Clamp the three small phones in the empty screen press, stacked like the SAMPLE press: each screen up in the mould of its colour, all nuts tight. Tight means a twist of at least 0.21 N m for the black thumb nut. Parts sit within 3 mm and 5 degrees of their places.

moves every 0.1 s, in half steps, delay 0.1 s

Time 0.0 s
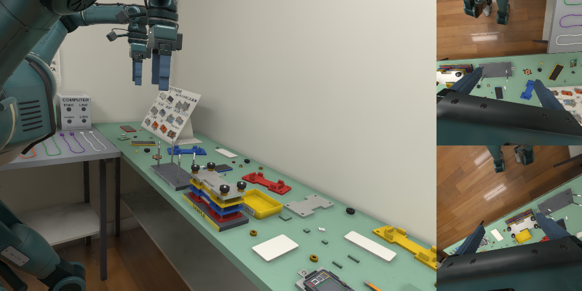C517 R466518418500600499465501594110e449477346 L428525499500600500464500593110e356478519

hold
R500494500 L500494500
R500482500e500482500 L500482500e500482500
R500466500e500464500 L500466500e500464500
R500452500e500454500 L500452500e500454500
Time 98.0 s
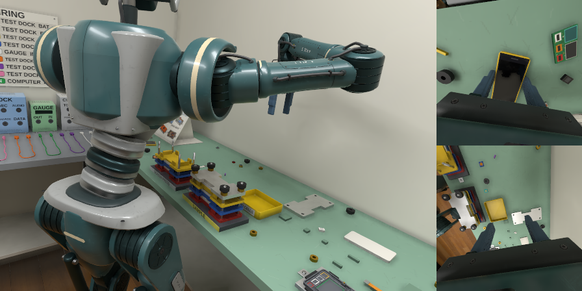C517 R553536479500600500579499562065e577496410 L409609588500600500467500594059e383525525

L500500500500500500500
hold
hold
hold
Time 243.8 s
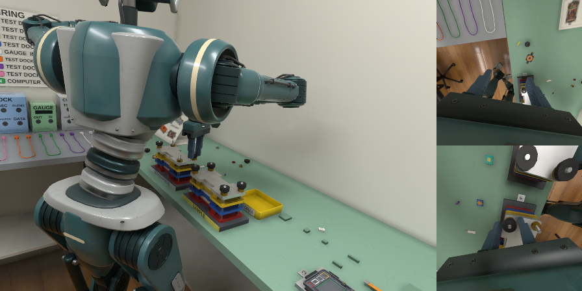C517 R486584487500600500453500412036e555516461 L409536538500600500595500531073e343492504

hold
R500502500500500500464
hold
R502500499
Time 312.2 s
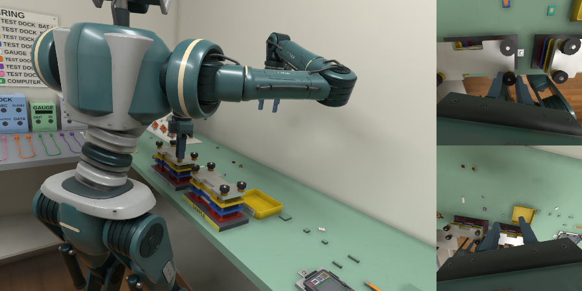C517 R545536489500600500588500452040e570506423 L474581479500600500531500405027e423500527

L498504501502604499500
L498504501500604500500
L498504501500600500500
L499504503500564500500
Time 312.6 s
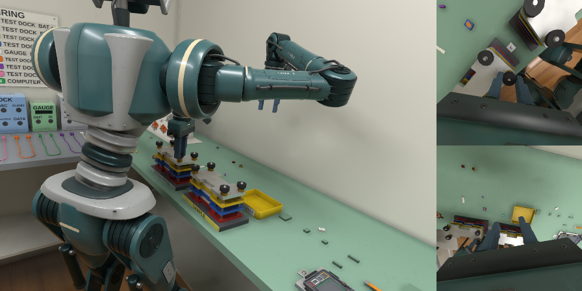C517 R545536489500600500588500452040e570506423 L474581479500600500458500409027e423500527

hold
hold
hold
L499504503501502502510
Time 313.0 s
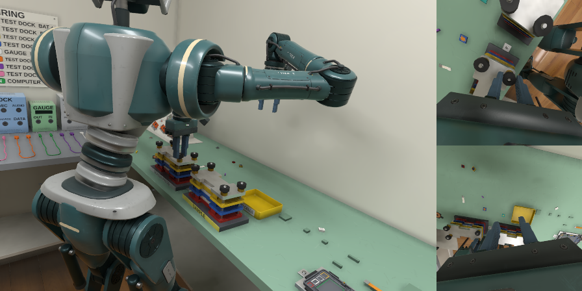C517 R545536489500600500588500452040e570506423 L474581479500600500442500419027e423501527

L499504503501502502509
L500502500500500500500
hold
L500500500500476500500e500494500
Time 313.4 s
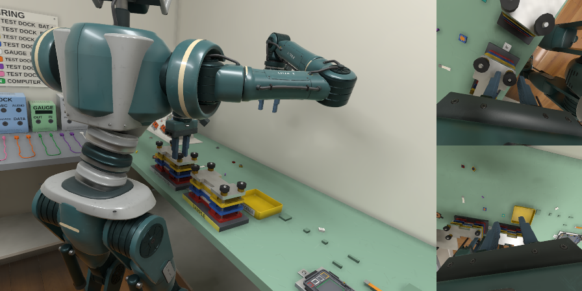C517 R545536489500600500588500452040e570506423 L474582479500600500441500419036e423501527

L500500500500436500500
L500500500500404500500
L499500498500394500500e500496500
L500500500500394500500
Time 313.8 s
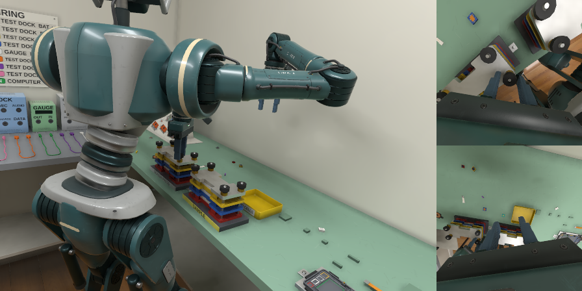C517 R545536489500600500588500452040e570506423 L474582479500600500487500401036e423501527

L500500500500394500500
L500500500500392500500e500498500
L500500500500392500500
L500500500500392500500
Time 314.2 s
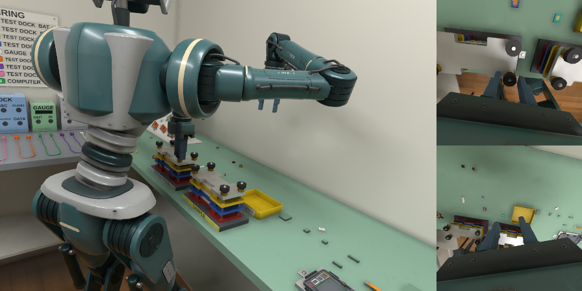C517 R545536489500600500588500452040e570506423 L474582479500600500561500421036e423500527

L500500500500394500500e503496497
L500500500500394500500
L500500500500394500500
L500500500500392500500e500498500
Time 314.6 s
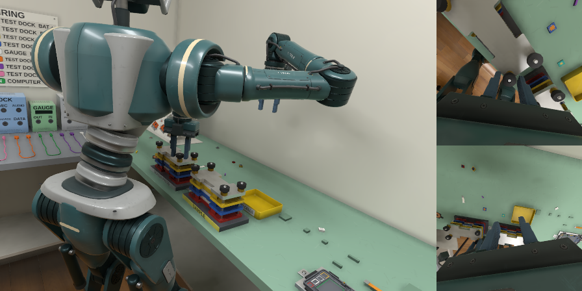C517 R545536489500600500588500452040e570506423 L474582479500600500599500485036e423500527

L500500500500392500500
L500500500500394500500
L500500500500394500500e500496500
L500500500500394500500
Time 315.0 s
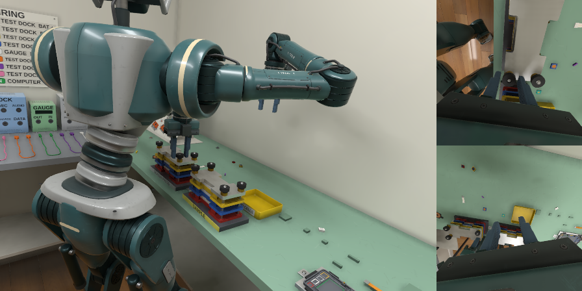C517 R545536489500600500588500452040e570506423 L474582479500600501580500560036e423500527

L500500500500392500500
L500500500500392500500e500496500
L500500500499392498500
L500500500500392500500
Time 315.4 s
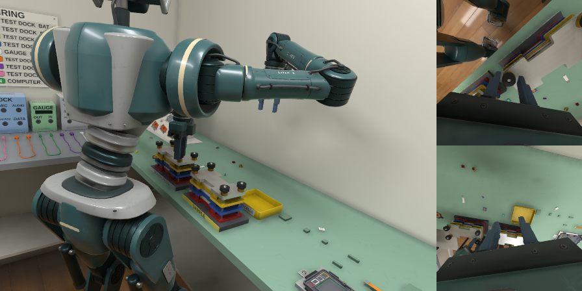C517 R545536489500600500588500452040e570506423 L474582479500600501515499599036e424499526

L500500500498392501500e501494497
L500500500500394500500
L500500500500392500500
L500500500500394500500
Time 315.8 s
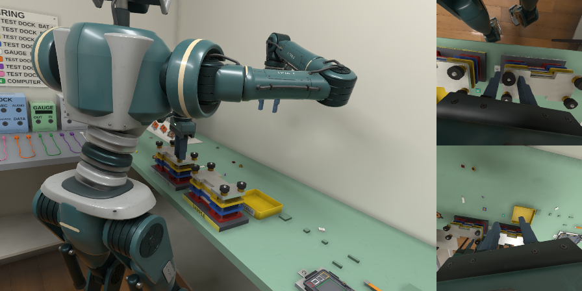C517 R545536489500600500588500452040e570506423 L474582479500600501441499580036e424498526

L500500500499394498500e498496501
L500500500499394498500
L500500500500392500500
L500500500498392501500e503498497
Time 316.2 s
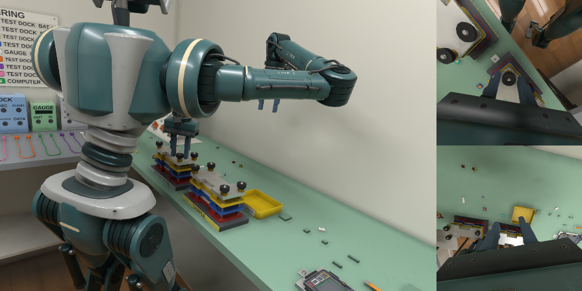C517 R545536489500600500588500452040e570506423 L474582479500600501401500515036e424498526

L500500500498392501500
L500500500500416500500
L500500500500458500500
L500500500500490500500
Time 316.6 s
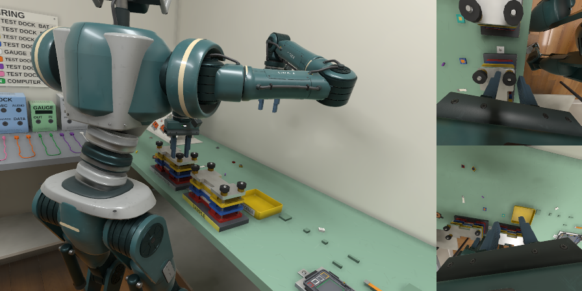C517 R545536489500600500588500452040e570506423 L474582479500600500413500451036e424497526

hold
hold
L500500500500500500464
hold
hold
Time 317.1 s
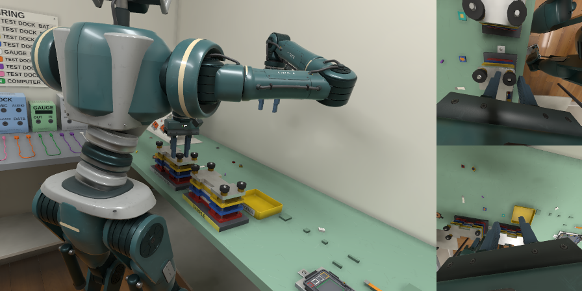C517 R545536489500600500588500452040e570506423 L474582479500600500413500450032e424497526

hold
hold
hold
L500500500500524500500
L500500500500566500500e503498497
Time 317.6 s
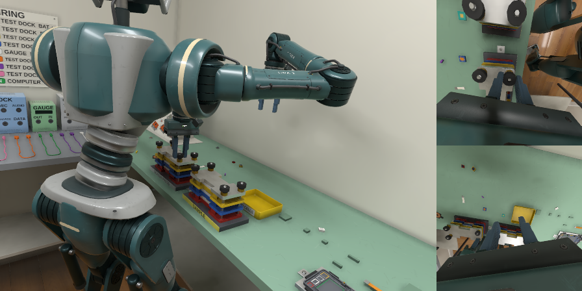C517 R545536489500600500588500452040e570506423 L474582479500600500413500451026e424497526

L500500500500596500500
L500500500500606500500
L500500500500606500500
L500500500500606500500e500500500
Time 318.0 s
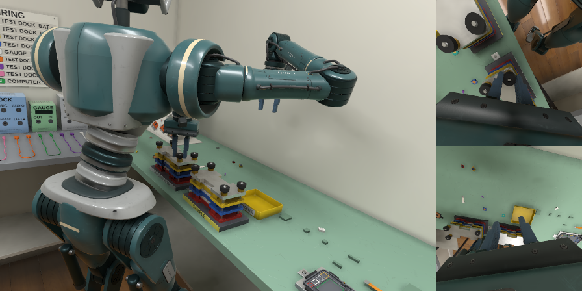C517 R545536489500600500588500452040e570506423 L474582479500600500401500517025e424498526

L500500500500608500500
L500500500502608499500
L498500501500608500500
L498502501500608500500e500500500
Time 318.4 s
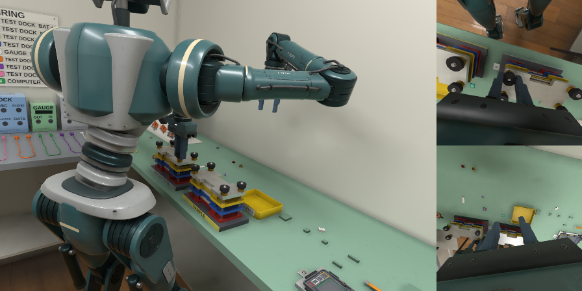C517 R545536489500600500588500452040e570506423 L474582479500600500442500581026e424499526

L498502501502608499500
L498502501500606500500
L498502501500608500500
L498502501502608499500e500498500
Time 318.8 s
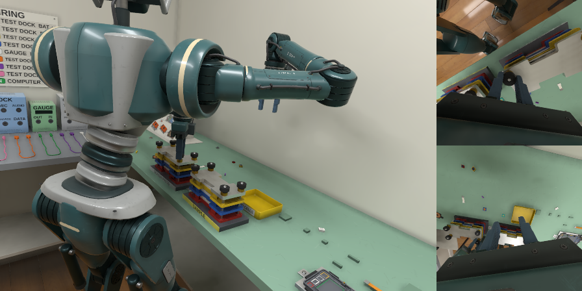C517 R545536489500600500588500452040e570506423 L474582479500600500516500599025e423499526

L499502503502606499500
L499502503502606499500
L499502503502608499500
L499502503502606499500
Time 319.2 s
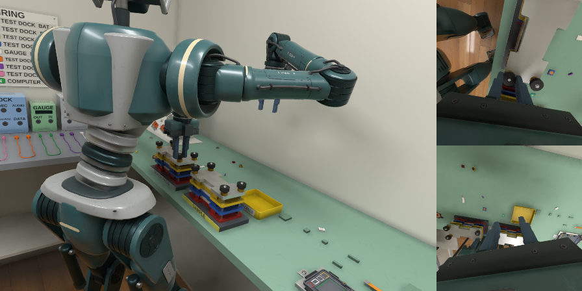C517 R545536489500600500588500452040e570506423 L474582478500600500581500558025e423500527

L499502503502606499500e500496500
L499502503502606499500
L499502504502608499500
L499502504502608499500
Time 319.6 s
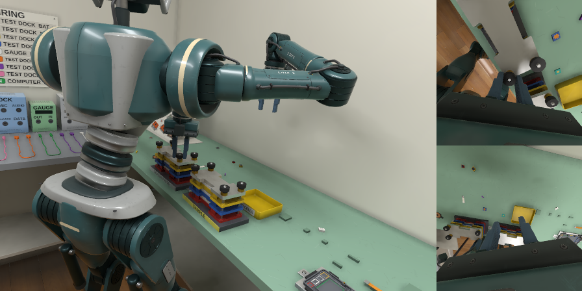C517 R545536489500600500588500452040e570506423 L474582478500600500599500485025e423500527

L501502504502606499500
L501502504502606499500e500496500
L501502504499608498500
L501502502500608500500
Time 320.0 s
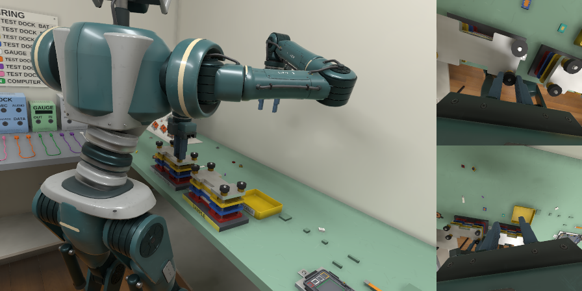C517 R545536489500600500588500452040e570506423 L474582478500600500559500420025e423500527

L501502502502608499500
L503502501501608497500e500498500
L503502501499606498500
L503502501500608500500
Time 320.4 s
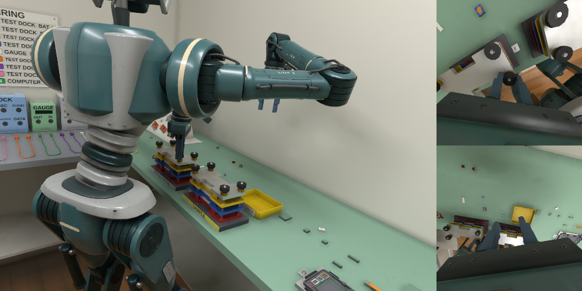C517 R545536489500600500588500452040e570506423 L474582479500600500485500401025e423501527

L503502501500582500500
L502502499500544500500
hold
hold
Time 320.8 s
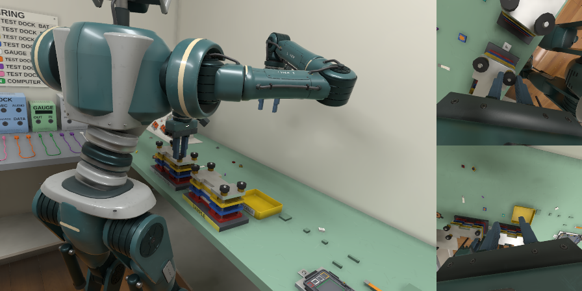C517 R545536489500600500588500452040e570506423 L474582479499600500441500419025e423501527

L502502499499498498511
hold
hold
L500498500500500500500
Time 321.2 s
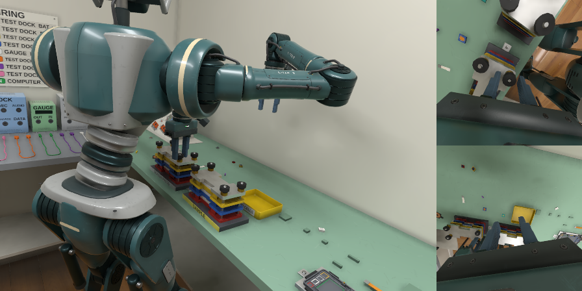C517 R545536489500600500588500452040e570506423 L474583479500600500441500419036e423501527

L500498500500494500500
L500500500500456500500e503492497
L500500500500416500500
L500500500500398500500
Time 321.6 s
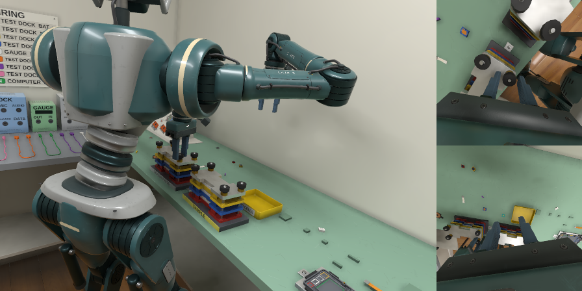C517 R545536489500600500588500452040e570506423 L474582479500600500460500409036e423501527

L500500500500394500500
L500500500500392500500e500498500
L500500500500392500500
L500500500500392500500e503492497
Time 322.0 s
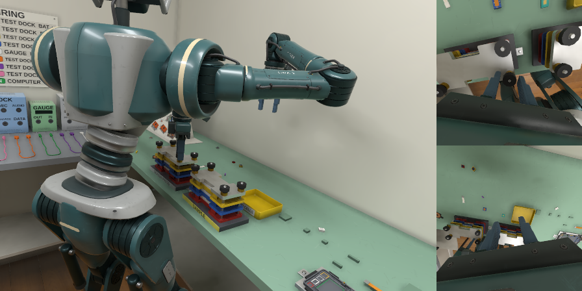C517 R545536489500600500588500452040e570506423 L474582479500600501535500406036e423501527

L500500500498392501500
L500500500498392501500
L500500500500394500500
L500500500500392500500e503494497
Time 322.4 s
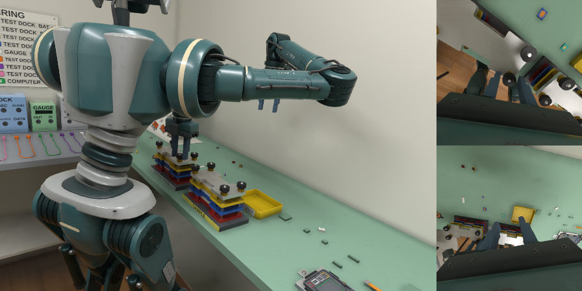C517 R545536489500600500588500452040e570506423 L474582479500600500591500458036e423500527

L500500500500392500500
L500500500500392500500
L500500500500394500500
L500500500500394500500e500496500
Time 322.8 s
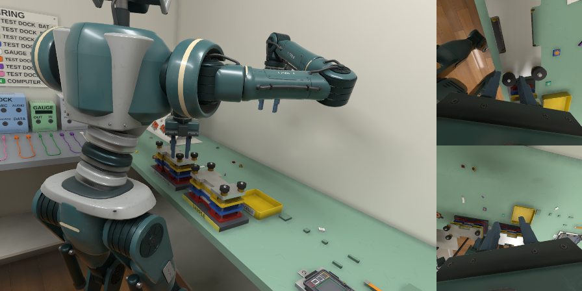C517 R545536489500600500588500452040e570506423 L474582479500600501594500534036e423500527

L500500500500394500500
L500500500498394501500
L500500500498392501500e500498500
L498500501500392500500
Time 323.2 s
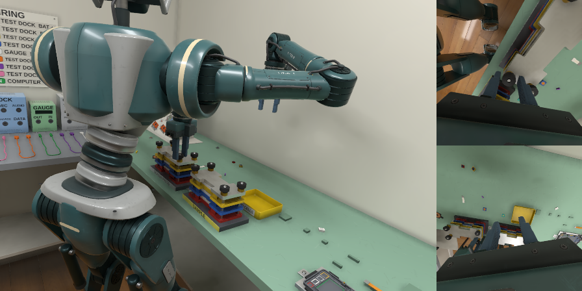C517 R545536489500600500588500452040e570506423 L474582479500600500543500590036e423500527

L500500500500392500500
L500502500500392500500e500500500
L500500500500392500500
L500500500500394500500e503494497
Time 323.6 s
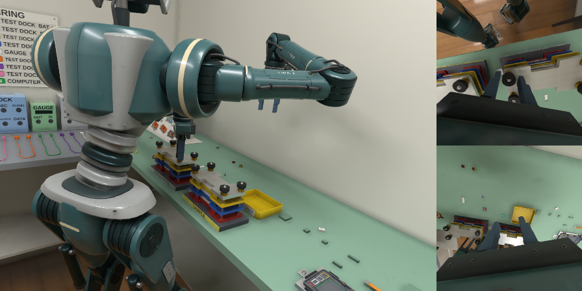C517 R545536489500600500588500452040e570506423 L474582479500600501466499594036e424499526

L500500500500394500500
L500500500500392500500
L500500500499392498500e498496501
L500500500499394498500
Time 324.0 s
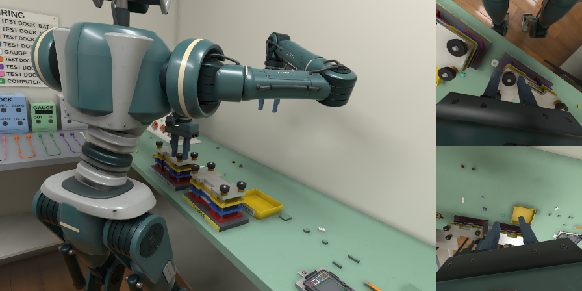C517 R545536489500600500588500452040e570506423 L474582479500600501409500542036e424499526

L500500500500394500500e500496500
L500500500498392501500
L500500500498400501500e501494497
L500500500500436500500
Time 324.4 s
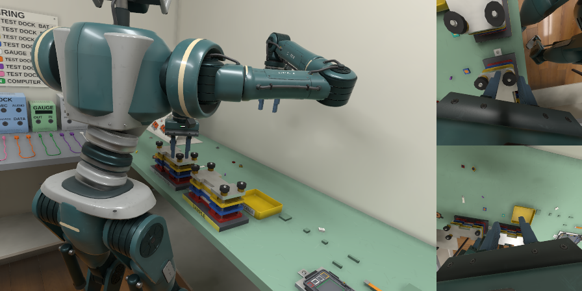C517 R545536489500600500588500452040e570506423 L474582479500600500406500467036e424498526

L500500500500476500500
L500500500500496500500
hold
L500500500500500500464
